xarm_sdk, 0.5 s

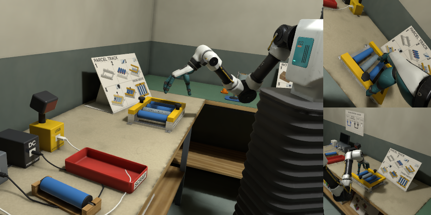R 444 -328 154, 1 0 -100, 99 -16 1, 96, tips 15 -12 123, 21 106 124, 4 106 125, -13 107 122, -28 104 102. Base. Camera 835 902 479, -24 -92 -30, -97 22 10
arm.set_servo_cartesian([443.8, -328.4, 154.4, 179.4, -0.3, 80.6])
arm.set_gripper_position(850)
arm.move_thumb(14.9, -12.0, 123.1)
arm.move_index(21.1, 105.6, 124.2)
arm.move_middle(3.9, 106.3, 125.3)
arm.move_ring(-12.5, 106.7, 121.6)
arm.move_little(-28.1, 104.4, 102.2)
base.move(0.0, 0.0, 0.0)

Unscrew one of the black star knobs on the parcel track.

arm.set_servo_cartesian([432.5, -329.1, 149.8, 180.1, -0.2, 81.1])
base.move(0.0, -0.1, 0.0)
